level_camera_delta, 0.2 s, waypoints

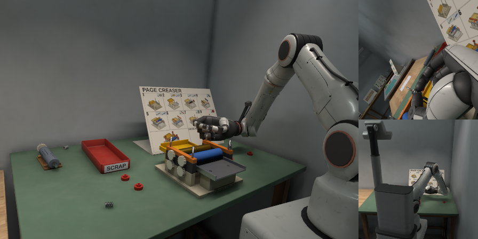R 116 191 795, -37 0 -93, -93 0 37, 0, tips 25 52 154, 27 79 156, 9 64 89, -14 62 80, -32 59 72. Base. Camera 335, 2 20 98, 100 -8 0

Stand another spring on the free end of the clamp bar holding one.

R501502501500499500500t501503498i501496498m500500500r500500500l501500501 B500500500
